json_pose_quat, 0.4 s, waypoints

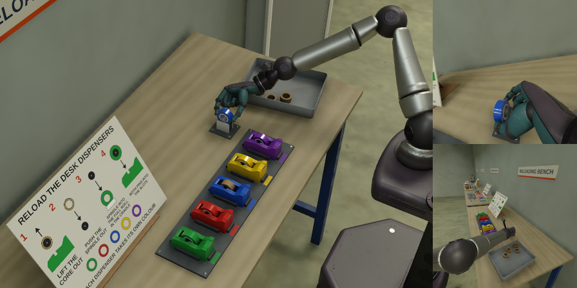R 636 178 60, 0 81 -58, 100 0 0, 28, tips 15 17 124, 15 75 125, 6 45 63, -10 42 56, -22 42 51. Base. Camera -68 1479 1440, 34 -61 -72, -87 -49 0
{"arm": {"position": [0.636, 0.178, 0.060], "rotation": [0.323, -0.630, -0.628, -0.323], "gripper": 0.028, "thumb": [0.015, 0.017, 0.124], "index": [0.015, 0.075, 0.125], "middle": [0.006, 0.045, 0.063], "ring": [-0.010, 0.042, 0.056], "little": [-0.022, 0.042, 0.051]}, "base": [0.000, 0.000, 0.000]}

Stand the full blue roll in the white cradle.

{"arm": {"rotation": [0.325, -0.628, -0.627, -0.327], "gripper": 0.026, "thumb": [0.015, 0.016, 0.124], "index": [0.015, 0.076, 0.125], "ring": [-0.011, 0.042, 0.056], "little": [-0.021, 0.042, 0.051]}}
